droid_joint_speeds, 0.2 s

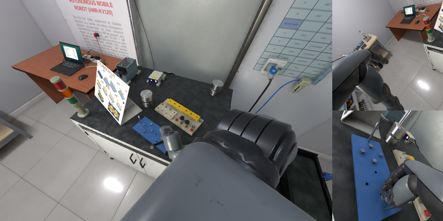R joints -25 50 -38 120 -21 -66 96, 349 -302 57, 2 -1 -100, 81 -59 2, 4, tips 16 35 123, 24 53 125, 6 57 124, -14 42 56. L joints -1 93 49 120 98 -98 32, 429 392 634, 0 0 -100, -100 0 0, 96, tips 17 13 122, 29 -106 123, 6 -107 125, -18 -107 121. Torso joints 886. Base. Head -47 51. Camera 102 -56 755, 43 -46 -78, -73 -68 0

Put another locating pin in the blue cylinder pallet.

[0.02, -0.04, -0.02, -0.08, -0.03, 0.04, 0.01, 1.00, 0.000, 0.000, 0.000, 0.000, 0.000, 0.000, 0.000, 0.000, 0.000, 0.000, 0.000, 0.000, 0.00, 0.00, 0.00, 0.00, 0.00, 0.00, 0.00, 0.00, 0.000, 0.000, 0.000, 0.000, 0.000, 0.000, 0.000, 0.000, 0.000, 0.000, 0.000, 0.000, 0.000, 0.000, 0.000, 0.00, 0.00, 0.00]
